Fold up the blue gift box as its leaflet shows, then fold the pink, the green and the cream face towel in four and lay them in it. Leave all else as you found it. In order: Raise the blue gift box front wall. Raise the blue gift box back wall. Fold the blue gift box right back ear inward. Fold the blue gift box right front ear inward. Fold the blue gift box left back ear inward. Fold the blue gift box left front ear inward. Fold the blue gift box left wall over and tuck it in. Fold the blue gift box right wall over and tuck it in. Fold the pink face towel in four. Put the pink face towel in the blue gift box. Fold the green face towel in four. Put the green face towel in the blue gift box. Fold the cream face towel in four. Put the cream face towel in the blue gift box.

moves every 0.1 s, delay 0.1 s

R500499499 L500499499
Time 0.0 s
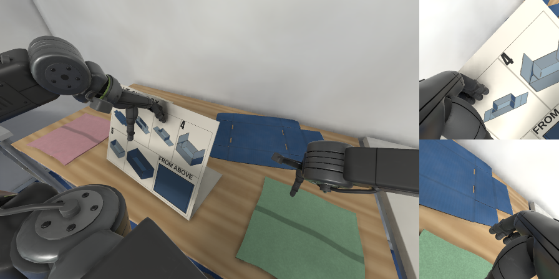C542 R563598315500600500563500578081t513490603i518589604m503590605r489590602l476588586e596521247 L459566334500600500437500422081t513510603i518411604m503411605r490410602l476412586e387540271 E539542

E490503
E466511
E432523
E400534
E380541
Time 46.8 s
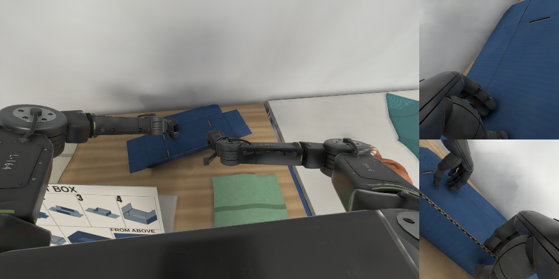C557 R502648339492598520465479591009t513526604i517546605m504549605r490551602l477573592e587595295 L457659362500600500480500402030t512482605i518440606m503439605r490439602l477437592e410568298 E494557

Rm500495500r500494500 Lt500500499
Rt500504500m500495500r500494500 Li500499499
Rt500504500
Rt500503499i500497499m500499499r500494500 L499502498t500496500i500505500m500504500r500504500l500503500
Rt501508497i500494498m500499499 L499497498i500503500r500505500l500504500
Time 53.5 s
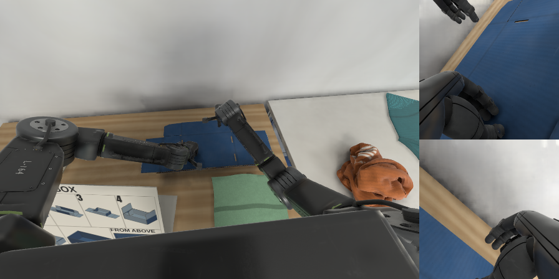C557 R510644370499600509493491599050t512508605i517570605m503570605r489571602l477573592e557616283 L483659330500600500471500404013t513474605i518449605m503448605r490447602l477445592e412576296 E494557

R501500500 Li500498500
Lt499501500
hold
Lm500501500
R499500500e508495507
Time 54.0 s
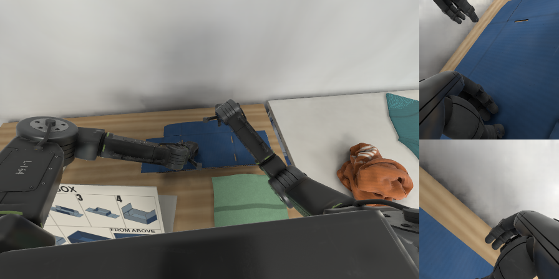C557 R510644370499600509492491599050t512508605i517570605m503570605r489571602l477573592e558615284 L483659330500600500471500404014t513474604i518447605m503448605r490447602l477445592e412576296 E494557

R499499500e522485517
Re533475526
R501499500500500500500e537468531 Li499500501
Re534463532
Re529459532
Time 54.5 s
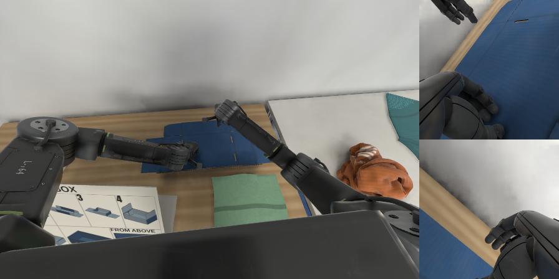C557 R510643370499600509492491599050t512508605i517570605m503570605r489571602l477573592e567609291 L483659330500600500471500404013t512474604i518448605m503448605r490447602l477445592e412576296 E494557

R501500499e523456532
Re518454531 Lm500499500
Re512453529 Lt500499500
R501500500e507452527
Re501452526
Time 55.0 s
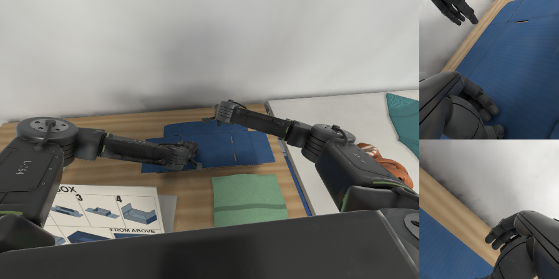C557 R510644370499600509492490599050t512508605i517570605m503570605r489571602l477573592e576591304 L483659330501600500471500404014t512474604i517448605m503448605r490447602l477445592e412576296 E494557

Re497451524
Re492451522
Re485450521 Lt501499501i500498500
Re481452518 Li501498500
R501499500e483463513
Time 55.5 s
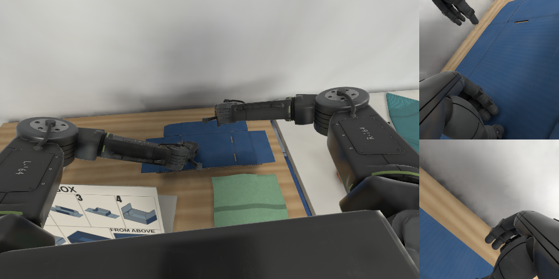C557 R510644370499600509492491599050t512508605i517570605m503570605r489571602l477573592e575570314 L483659330500600500471500404013t512474605i517448605m503447605r490447602l477445592e412576296 E494557

Re491480506 L499506499
Li500501500
hold
hold
Lt501501500
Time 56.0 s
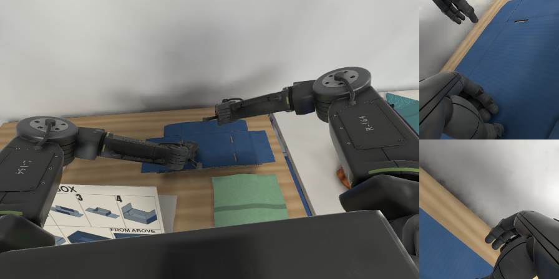C557 R510644370499600509492491599050t512508605i517570605m503570605r489571602l477573592e571561317 L483659330500600499471500404013t512473605i518447606m503447605r490447602l477445592e412575296 E494557

hold
Rt500499500i500502501m500498499 Li499501500
Rt500494500i499508501m500486493r500490498l500498500 Lt501501500
Rt500487500i497514500m501472479r501474487l503478497
Rt500484499i496515498m502471466r502464466l506461481
Rt500487498m502481466r502474461l505464464 Lt501500500
Rr501489468l503481464
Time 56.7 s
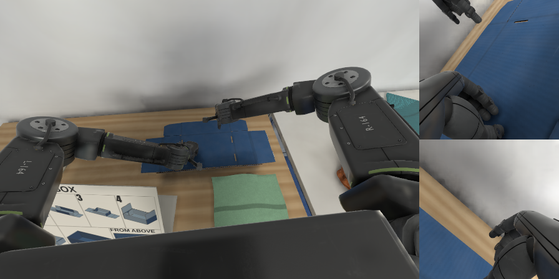C557 R510644370499600509492491599057t512494604i514586605m504540578r491538580l481541583e571561317 L483659330500600500471500404013t512474604i517448605m503447605r490447602l477445592e412576296 E494557

Ri499502499l500497476
Rm500499497l500501493 Lt502500500
Rt500501500i499495501r500500498l500501496
R500501503499500499500t501507502i500489497m500500499 Li501500500
R500503507497500499500t500510499i500483489 Lt502499500
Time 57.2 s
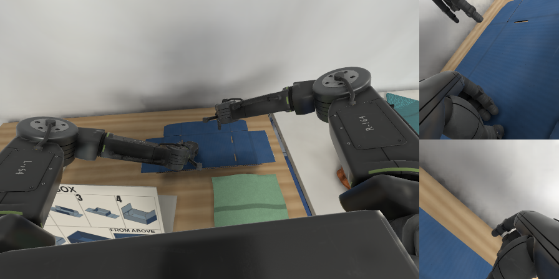C557 R510644370499600509492491599059t512490603i512586604m505536563r491534556l482532551e571561317 L483659330500600500471500404013t512474604i517448605m503447605r490447602l477445592e412576296 E494557

R499505511495500499500t500513494i500486487 Li501499500
R499507514494500500500t500512488i501490490
R499509515493500500500t500510487i500497496
R499511515493499500500t500508493i500500499 Li499500500
R499513514493499499500t500510499i501491498m500500498r500500498l500500499
